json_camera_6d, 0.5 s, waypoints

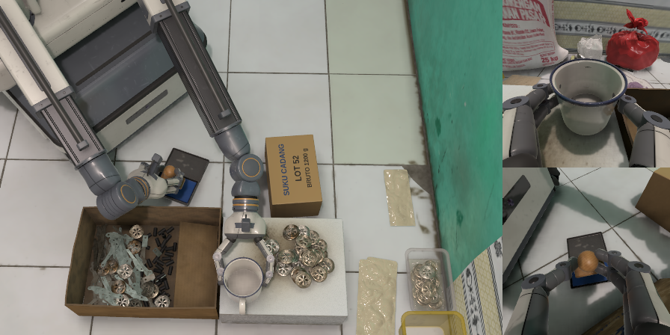R -209 12 1415, 30 -24 93, 87 46 -16, 21, tips 0 -18 144, 12 20 146, -12 19 146. L -16 246 1250, -2 99 -13, -100 -2 2, 76, tips 0 48 145, 12 -45 147, -12 -45 147. Camera 1388, 0 -44 -90
{"right": {"position": [-0.209, 0.012, 1.415], "rotation": [0.384, -0.857, -0.343, 0.874, 0.457, -0.163], "gripper": 0.021, "thumb": [0.000, -0.018, 0.144], "index": [0.012, 0.020, 0.146], "middle": [-0.012, 0.019, 0.146]}, "left": {"position": [-0.016, 0.246, 1.250], "rotation": [-0.019, -0.131, -0.991, -1.000, -0.018, 0.021], "gripper": 0.076, "thumb": [0.000, 0.048, 0.145], "index": [0.012, -0.045, 0.147], "middle": [-0.012, -0.045, 0.147]}}

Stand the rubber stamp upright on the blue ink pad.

{"right": {"position": [-0.209, 0.026, 1.441], "rotation": [0.382, -0.856, -0.348, 0.871, 0.459, -0.173], "gripper": 0.006, "thumb": [0.000, 0.003, 0.135], "index": [0.012, 0.001, 0.140], "middle": [-0.012, 0.002, 0.139]}, "left": {"position": [-0.016, 0.244, 1.250], "rotation": [-0.019, -0.131, -0.991, -1.000, -0.018, 0.021], "gripper": 0.108, "thumb": [0.000, 0.066, 0.146], "index": [0.012, -0.064, 0.147], "middle": [-0.012, -0.064, 0.147]}}
